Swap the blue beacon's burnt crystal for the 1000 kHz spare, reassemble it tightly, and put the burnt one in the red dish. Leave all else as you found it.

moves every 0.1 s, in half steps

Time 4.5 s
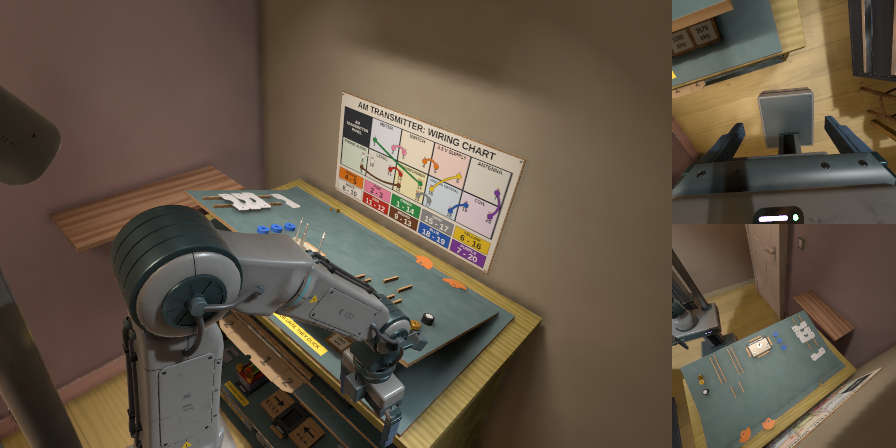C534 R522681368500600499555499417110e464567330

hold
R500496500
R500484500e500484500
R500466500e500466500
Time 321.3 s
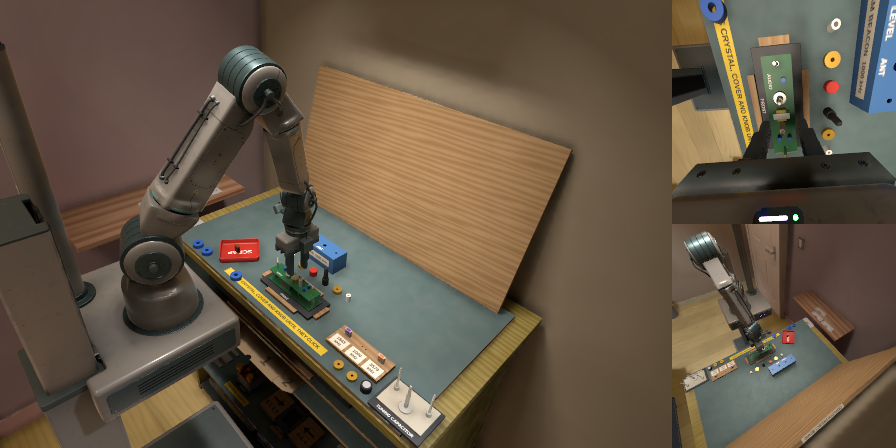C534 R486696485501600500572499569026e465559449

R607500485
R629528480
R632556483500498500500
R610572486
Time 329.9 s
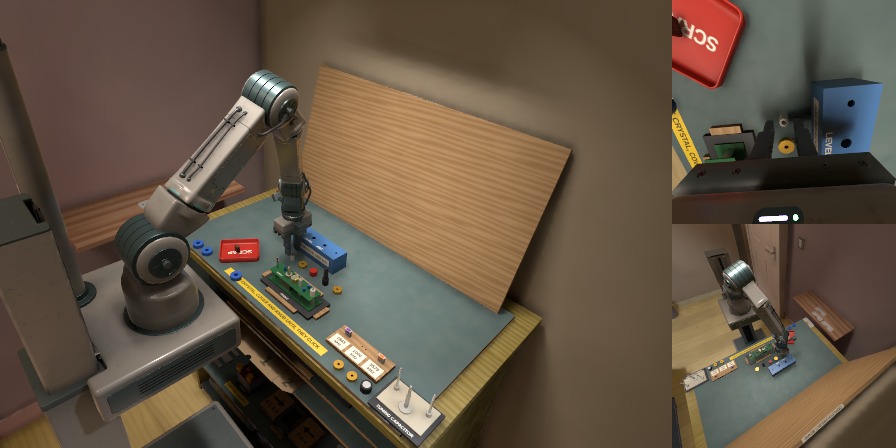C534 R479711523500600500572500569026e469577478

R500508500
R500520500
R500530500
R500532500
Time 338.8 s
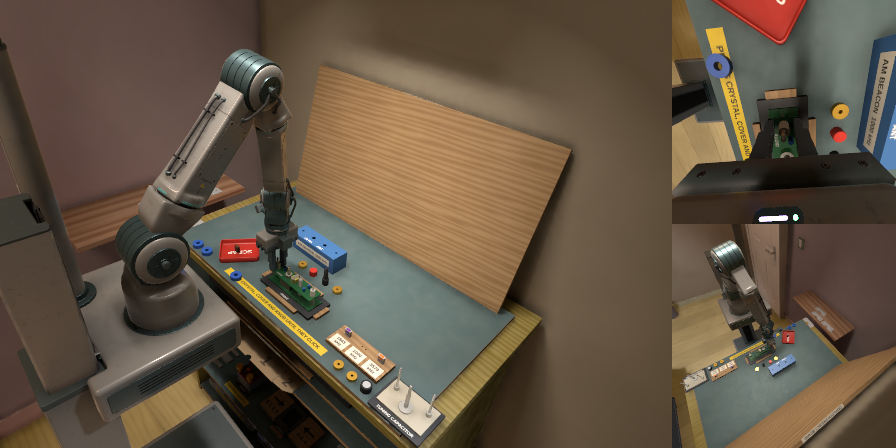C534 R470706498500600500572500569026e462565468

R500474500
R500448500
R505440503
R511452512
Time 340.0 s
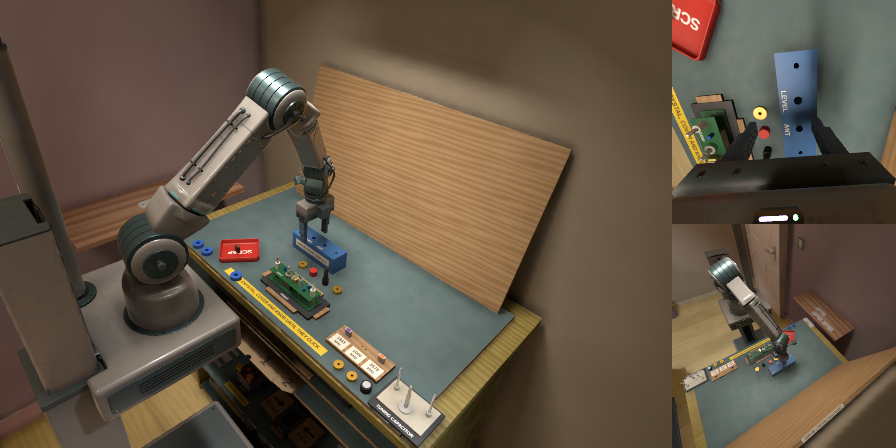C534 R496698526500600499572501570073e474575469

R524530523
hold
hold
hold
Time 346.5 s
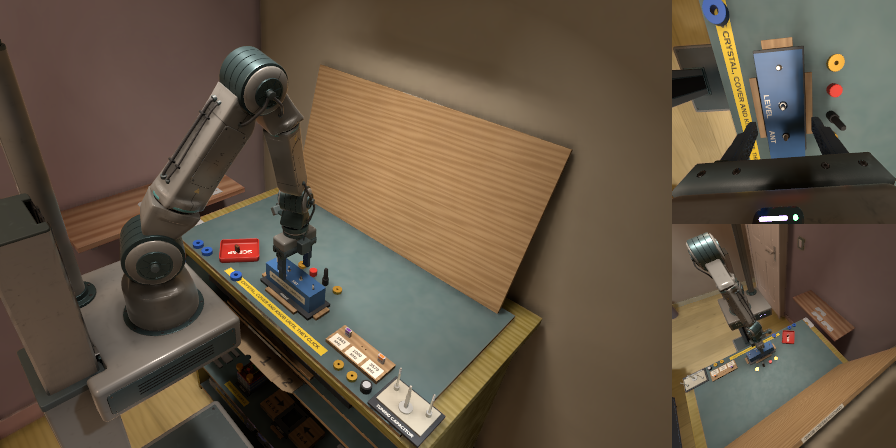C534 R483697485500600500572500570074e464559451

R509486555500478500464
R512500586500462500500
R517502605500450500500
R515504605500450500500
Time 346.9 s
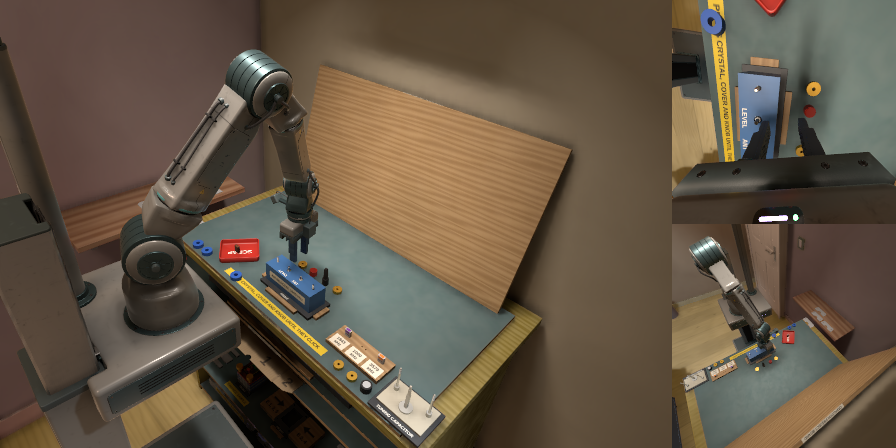C534 R485695501500600500553500585038e468563455

R513516591500458500500
R510546559500474500500
R504574528
R501578506502498500500
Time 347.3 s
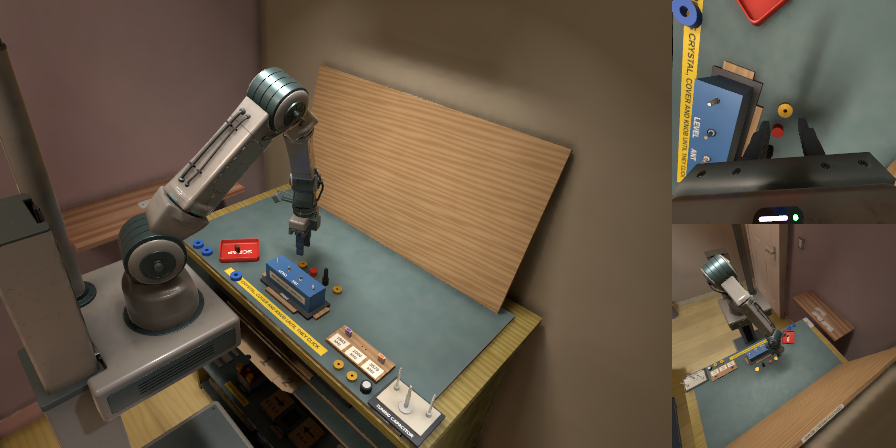C534 R487704514500600499534501594038e475573465

R500562500
R502534500
R502514500
hold
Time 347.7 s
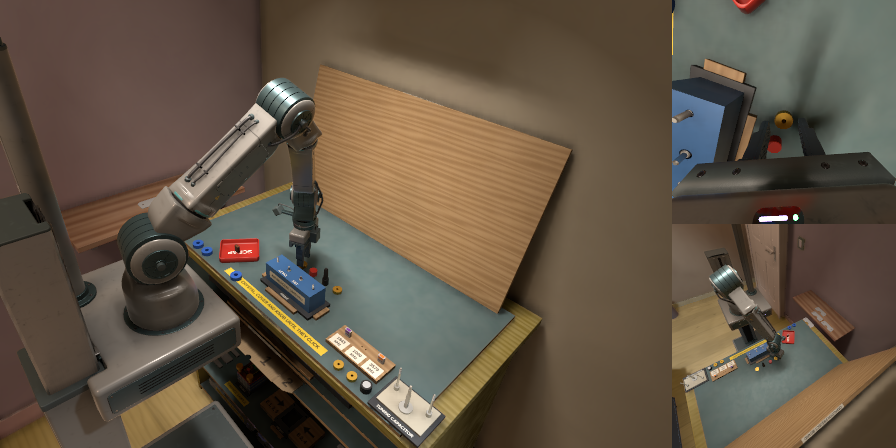C534 R488712514500600500534500594038e478578469

hold
R498510500
R499520502
R499526502
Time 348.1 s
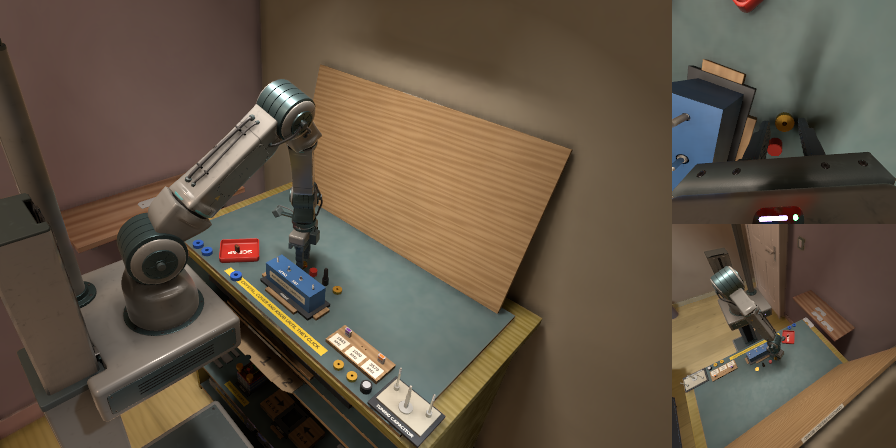C534 R487714514500600500534500594038e478579471

R500522500
R500514498
hold
hold
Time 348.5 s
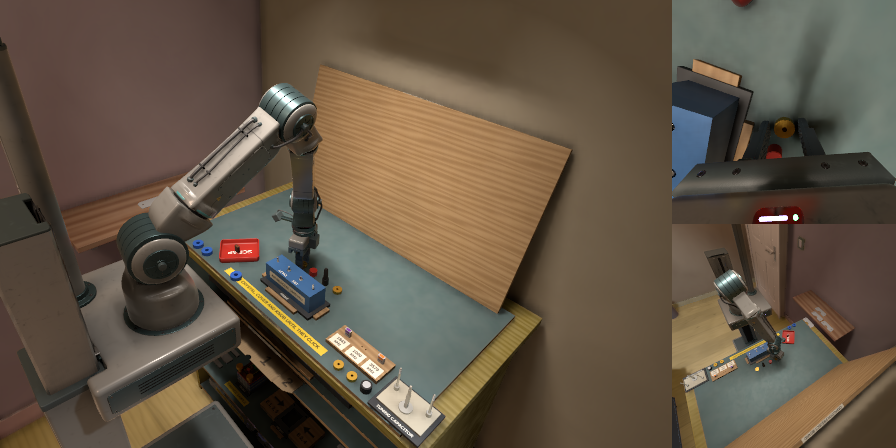C534 R487718514500600500534500594038e478581472

R502500500500500500462
hold
R500500500
hold
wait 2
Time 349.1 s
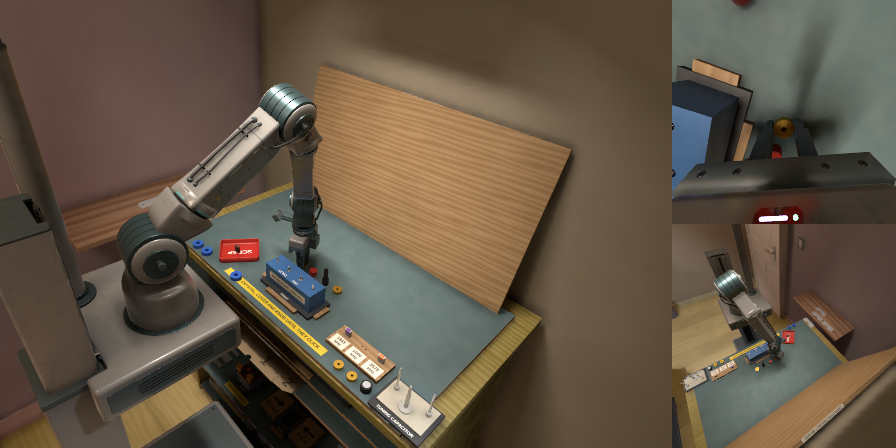C534 R487718514500600500534500594026e478581472

R500470500
R498438499498494500500
R492406492498470500500
R481398482500440500500
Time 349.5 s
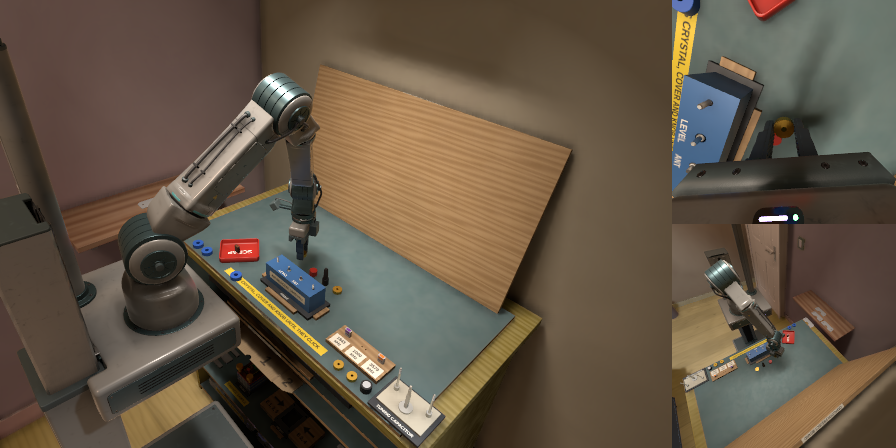C534 R486704513500600500521500598026e476574466

R468412469500410500500
R453442456498392500500
R443474450498384500500
R442492448498382500500
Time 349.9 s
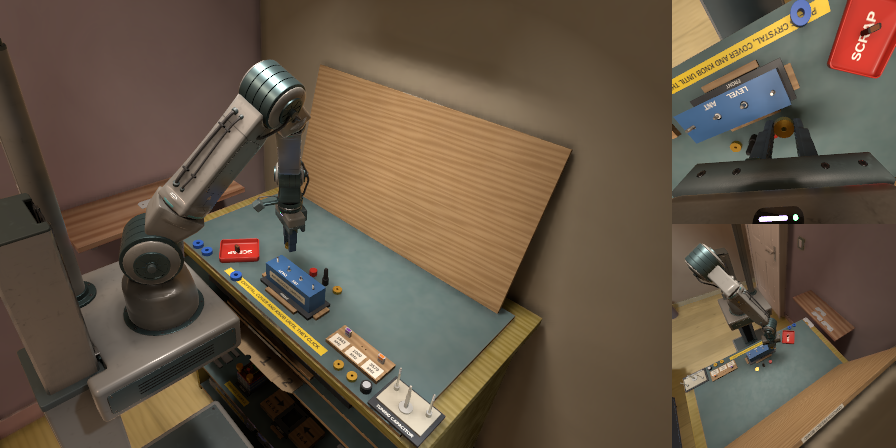C534 R478693506501600500457500590026e473565452

R450500454498386500500
R463502466499396502500
R479510480499430502500
R492514492500466500500
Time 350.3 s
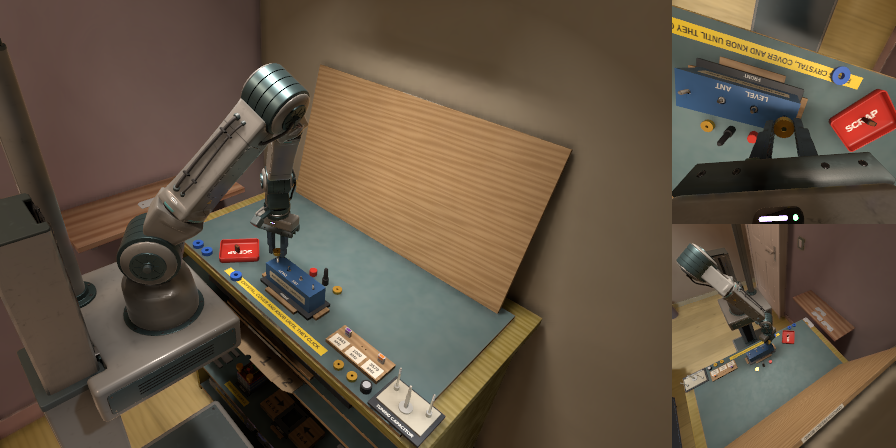C534 R470694498500600500408500539026e475565446

R496512499500490500500
hold
hold
R502500500500500500500
hold
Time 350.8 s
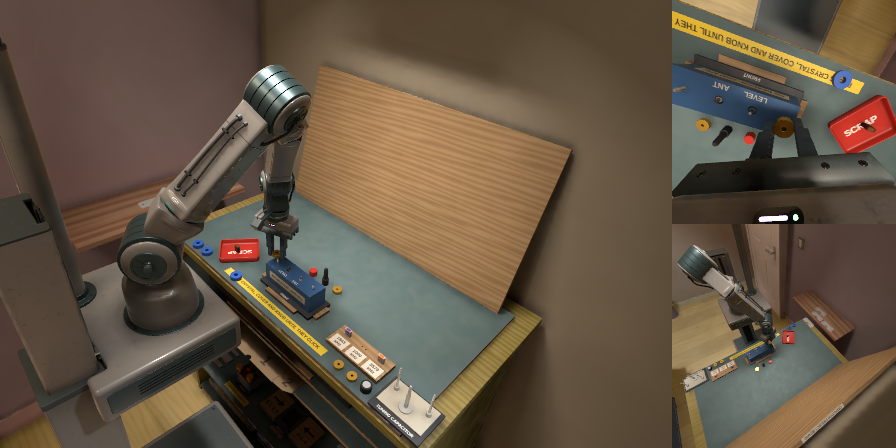C534 R469695498500600500407500537026e476566446

R502500500
R502502500
R502504500
R502508501
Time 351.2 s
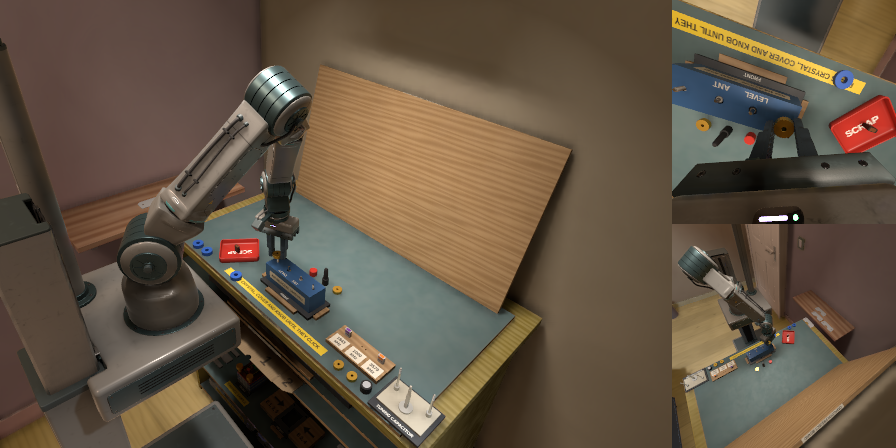C534 R470696498500600500407500537026e476566447

R500508502
R500510500
R500510498
R500510500
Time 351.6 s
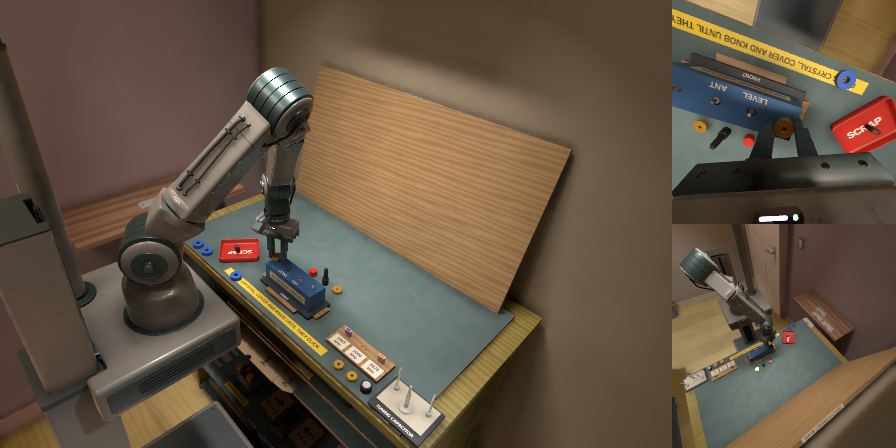C534 R470698498500600500407500537026e477567448

R500508500
R500508500
hold
hold
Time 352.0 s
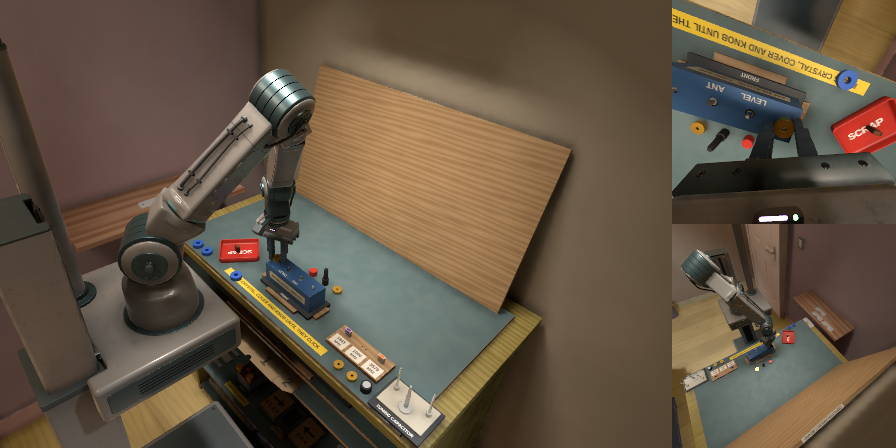C534 R470699499500600500407500537026e478568449

hold
hold
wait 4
R502500500500546500500
R502502500502594500500
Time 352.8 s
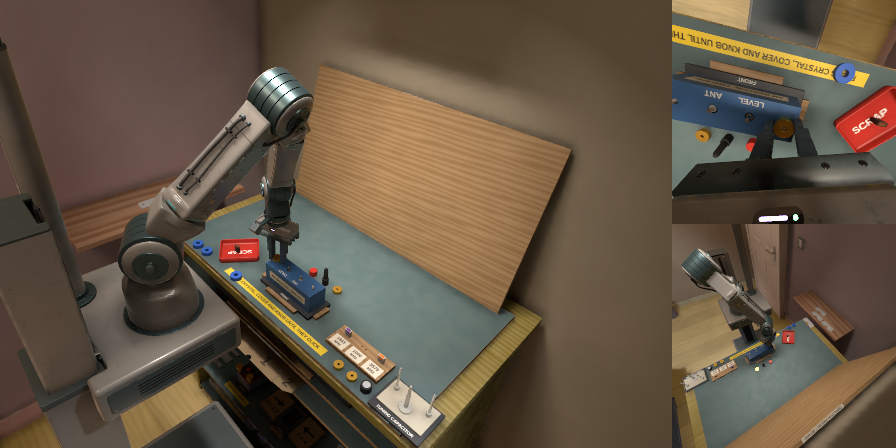C534 R470699499500600500416500555026e477568450

R502502500502618500500
R502502500500622500500
R502502500500622500500
R502502500502622500500
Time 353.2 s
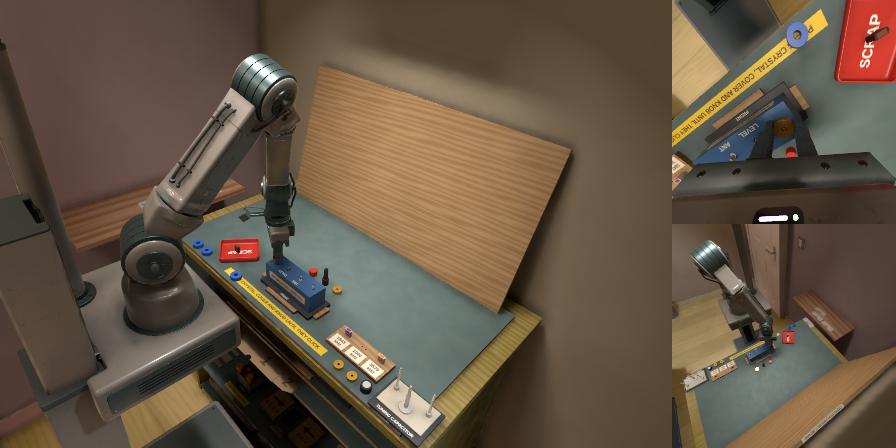C534 R470699498500600500486500599026e469564455

R502502500502620500500
R502500500502620500500
R502500500502620500500
R502500500502622500500
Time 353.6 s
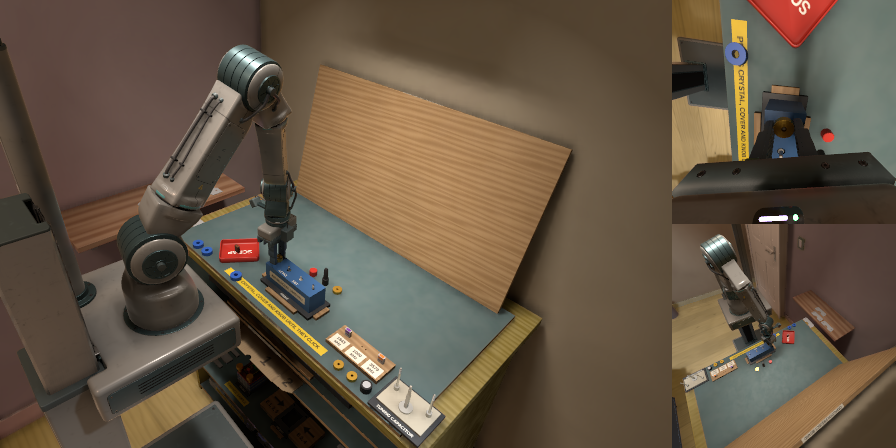C534 R470700498500600500565501576026e462561461

R502500500502622500500
R502500500502620500500
R502500500502620500500
R502500500500620500500
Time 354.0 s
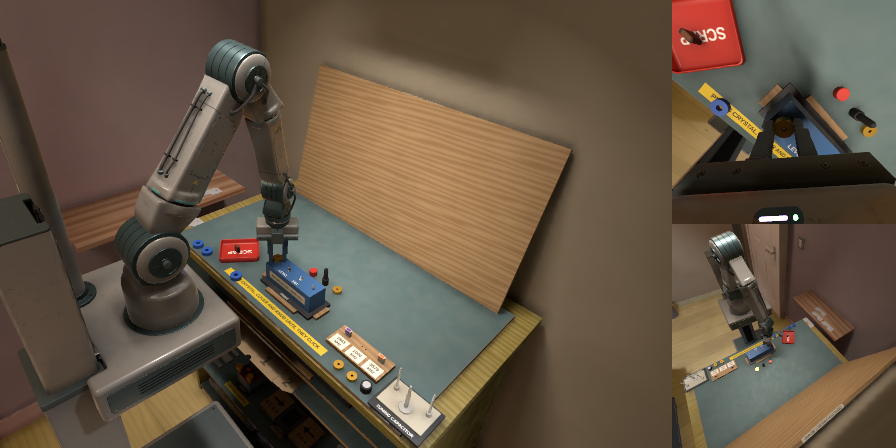C534 R470700498500600500600500500026e456560466

R502500500500620500500
R502500500500620500500
R502500500500620500500
R502500500500620500500
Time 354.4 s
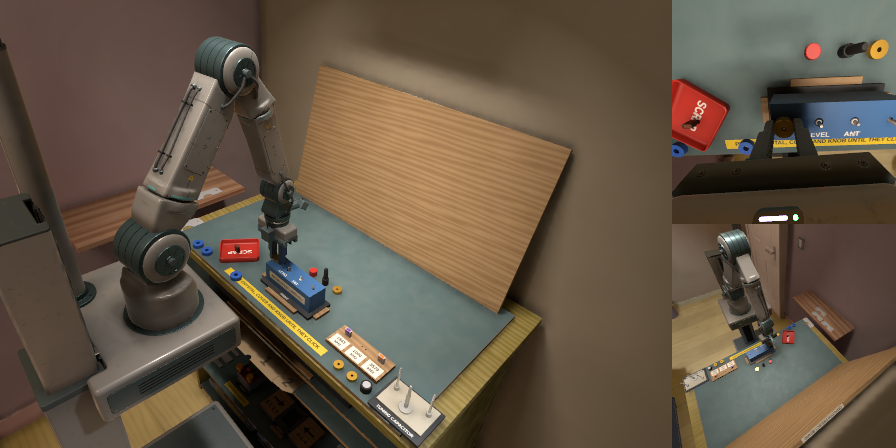C534 R470700498500600500566500425026e450559470

R502500500500618500500
R502500500500618500500
R502500500500620500500
R502500500500620500500
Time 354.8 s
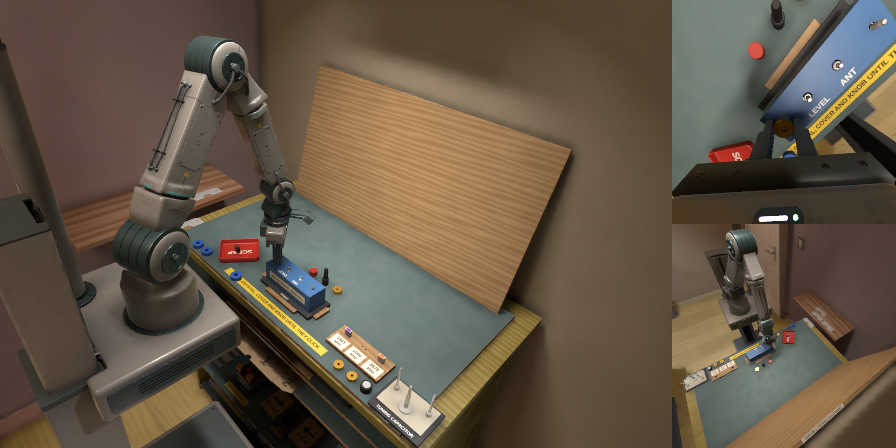C534 R470700498500600499487499401026e444560475

R502500500502620500500
R502500500502620501500
R502500500502620501500
R501500498500620500500
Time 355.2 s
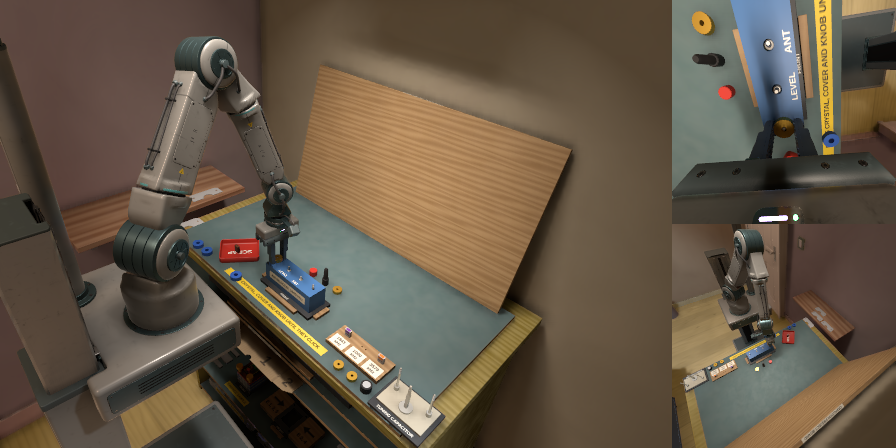C534 R470700498500600500417500445026e438561480

R501500498500620500500
R501500498500620502500
R501500498500618502500
R501500498500612502500
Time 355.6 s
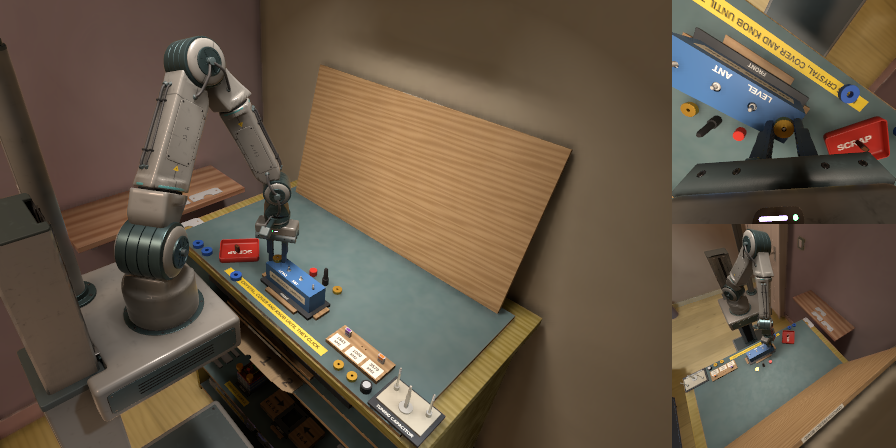C534 R470700498501600500403501526026e430563485

R501500498500572502500
R500500498500530502500
hold
hold
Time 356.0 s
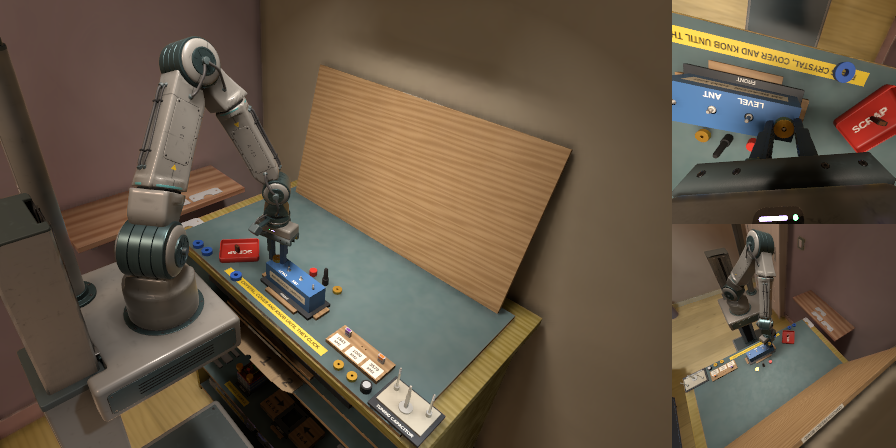C534 R470700498501600500412501547026e427564487

R500500498500498502510
hold
hold
R500500500
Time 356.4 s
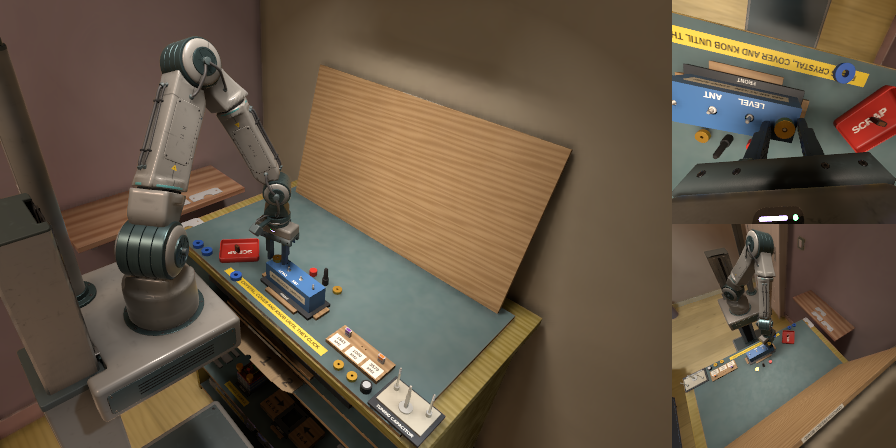C534 R470700497500600500412500547036e428564487

R500500502500490500500
R500500500500452500500
R500500500500410498500
R500500500500386498500
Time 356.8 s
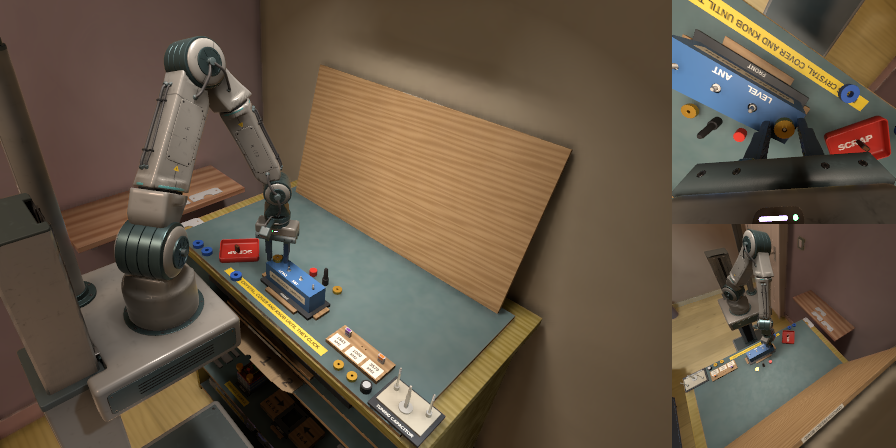C534 R470700498501600500400501506036e430563485

R500500500500380498500
R500500500500380500500
R500498500500380500500
R500498500500380500500
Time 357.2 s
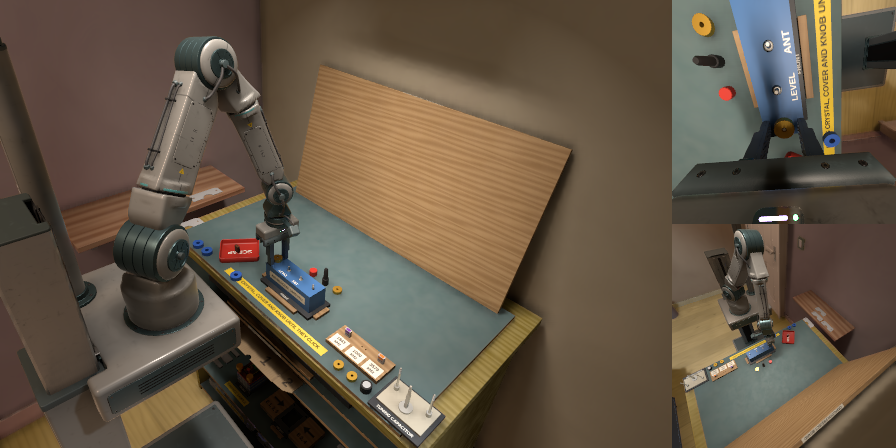C534 R470700498500600500430500429036e437561480

R500500500500380498500
R500500500500380498500
R500500500500382500500
R500500498498382500500
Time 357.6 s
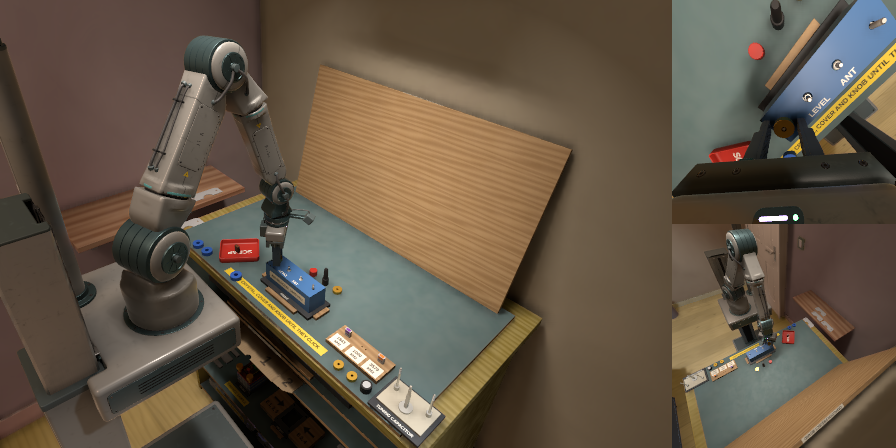C534 R470700498500600500507500400036e443560475

R502500500500382500500
R500500500500380500500
R500500500500380498500
R500500500500380498500
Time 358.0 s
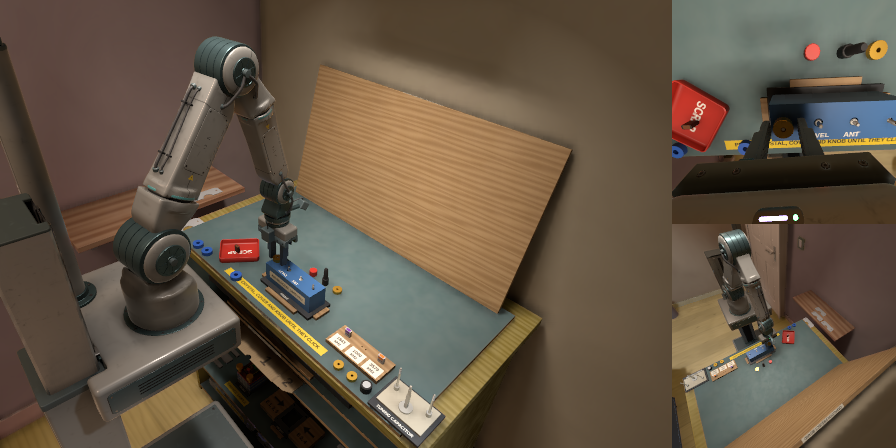C534 R470700498500600500580500440036e449559471

R500500500500382500500
R502500500498382500500
R502500500498382499500
R498500500500380498500
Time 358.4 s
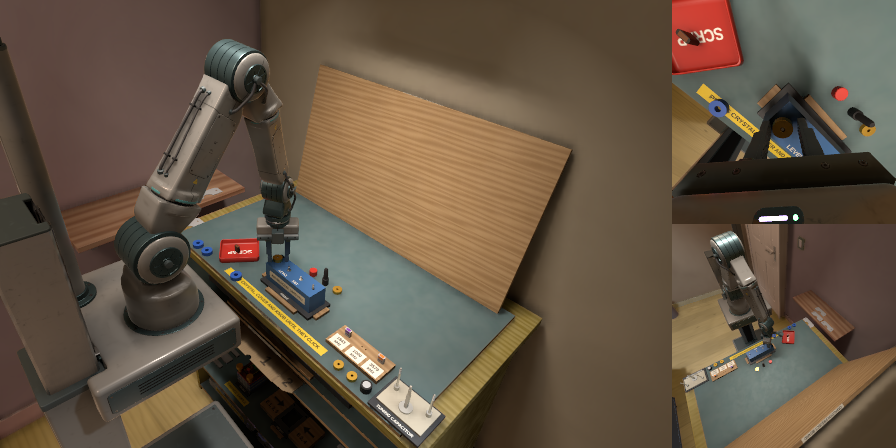C534 R470700498501600500598499520036e455560467

R498500499500380500500
R500500498498382500500
R502500500498382500500
R500500500500380500500
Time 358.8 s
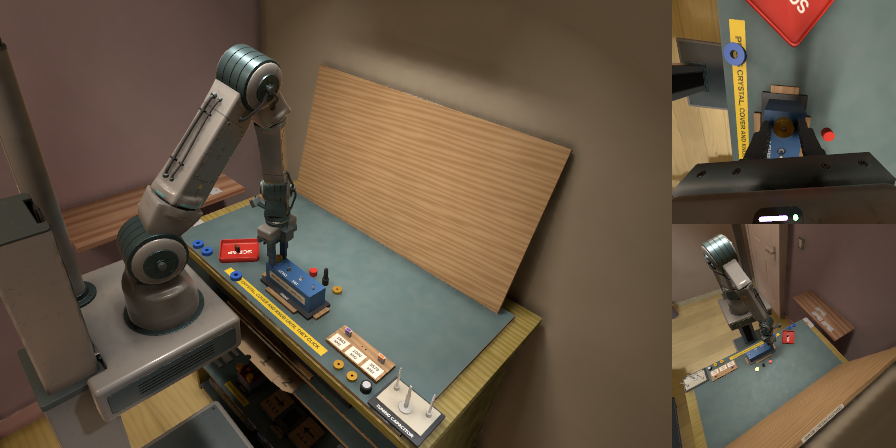C534 R470700498500600500549500587036e461561462

R500500500500380500500
R500500498500382500500
R500500502500382500500
R500500500498380500500
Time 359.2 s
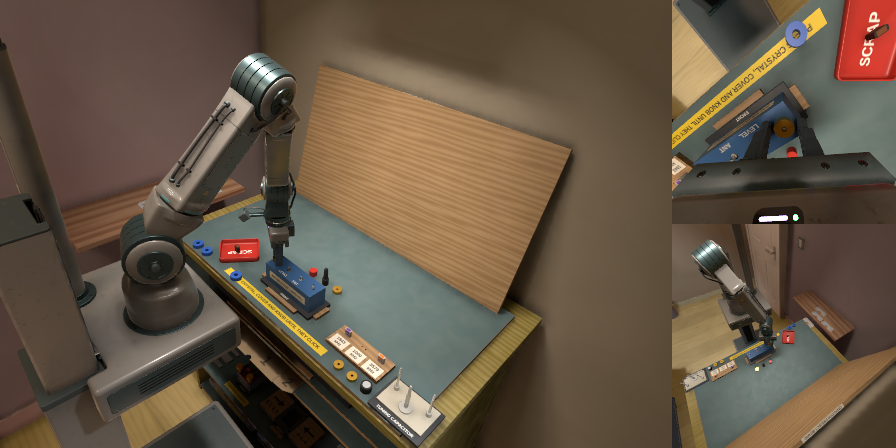C534 R470700498500600500467500594036e469563456

R500500500498380500500
R500500500500382500500
R500500500500390500500
R500500500500428500500
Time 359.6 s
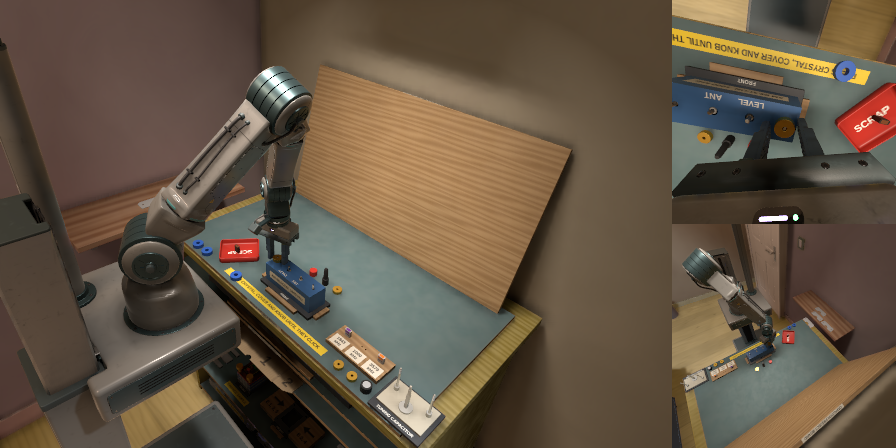C534 R470700498500600500409500542036e476567450

R500500500500470500500
hold
hold
R500500500500502500464
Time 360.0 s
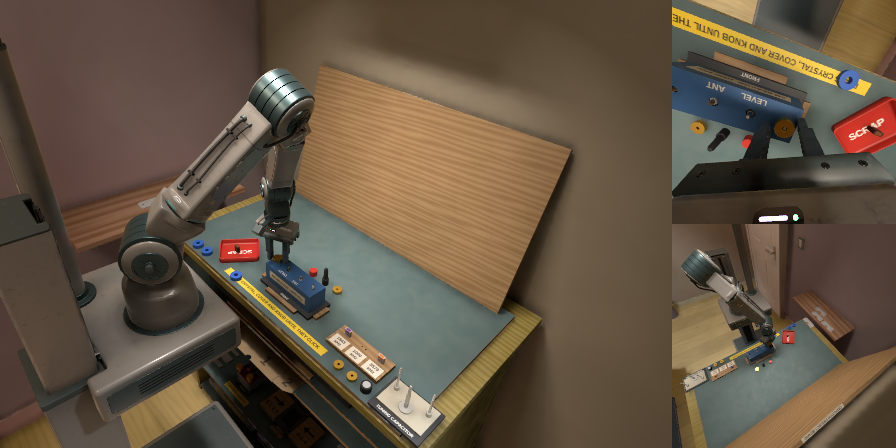C534 R470700498500600500407500537036e478568449

hold
hold
hold
R502500500500508500500
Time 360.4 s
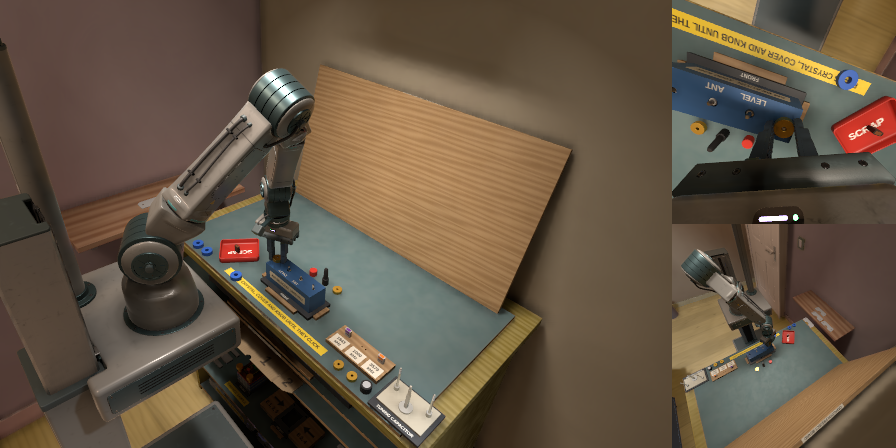C534 R470700499500600500407500537026e478568449

R500500500500546500500
R500500500500590500500
R500500500500616500500
R500500500502620500500
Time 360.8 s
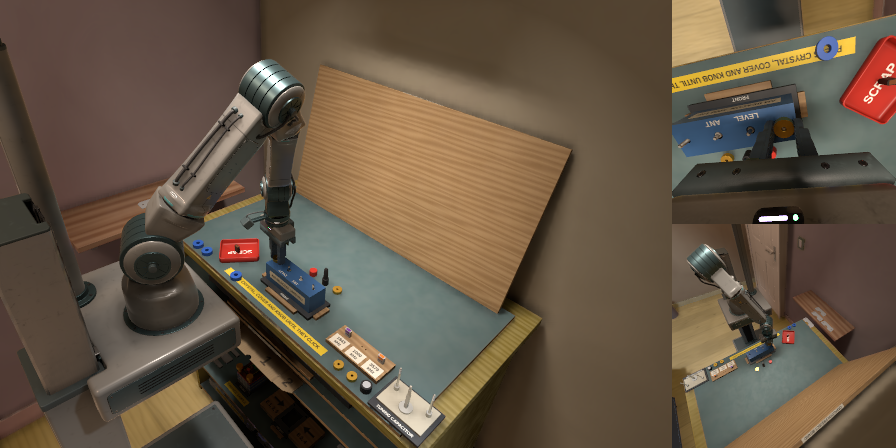C534 R470700498500600500447500585026e473565453

R500500500502620500500
R500500500502620500500
R500500500502620500500
R500500500502620500500
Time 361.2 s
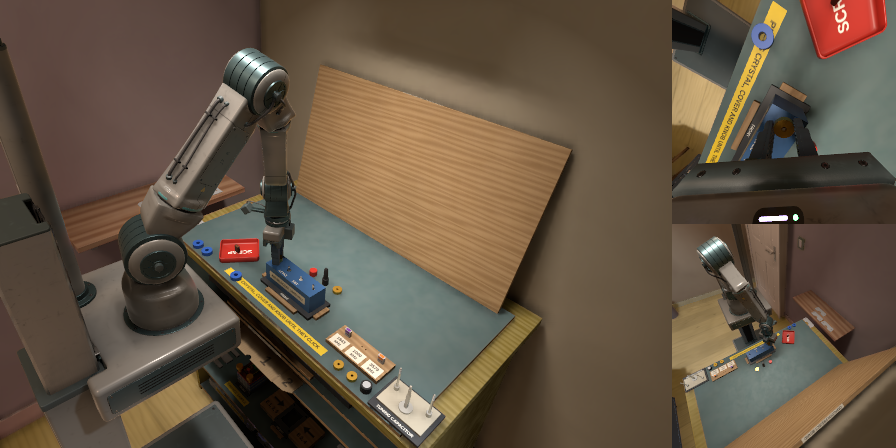C534 R470700498500600500529500596026e465562459

R500500500502620500500
R500500500502618500500
R500500500502618500500
R500500500502620500500
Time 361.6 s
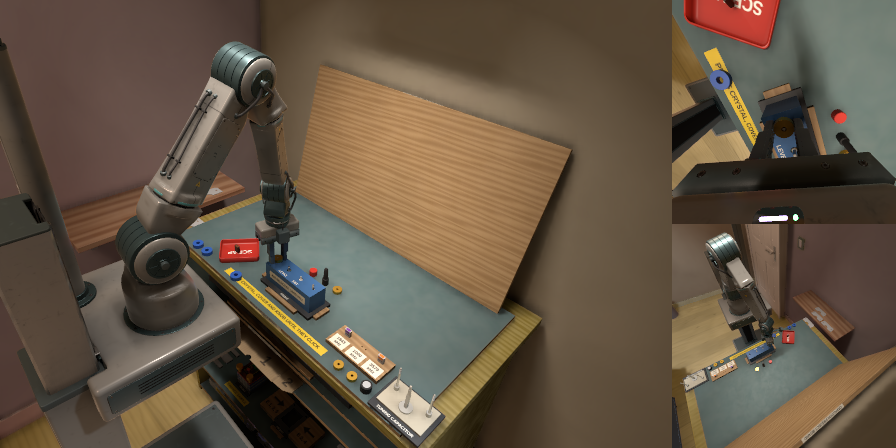C534 R470700498500600499591500541026e459560464

R500500500502620500500
R500500500502620500500
R500500500502618500500
R500500500502618500500
